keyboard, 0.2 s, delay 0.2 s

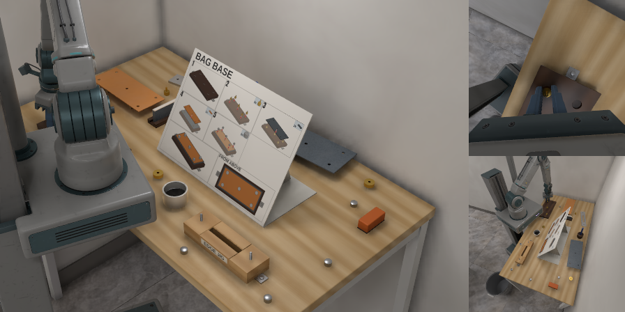R -514 1168 1656, -15 99 5, 30 0 96, 16. Base. Camera 1202, 0 62 79, 100 0 0

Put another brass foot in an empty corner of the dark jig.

> z11
